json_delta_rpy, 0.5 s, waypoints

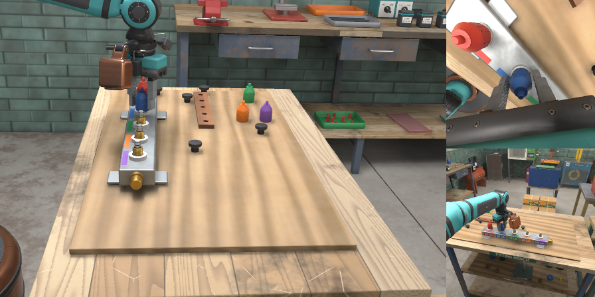R 659 -24 87, -1 0 -100, 90 -44 -1, 41. Camera 788 -1309 525, 5 92 -40, 100 -4 5

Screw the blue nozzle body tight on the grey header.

{"arm": {"position": {"x": 0.0, "y": 0.0, "z": 0.1}, "rotation": {"roll": 0.0, "pitch": -0.3, "yaw": 65.4}}}
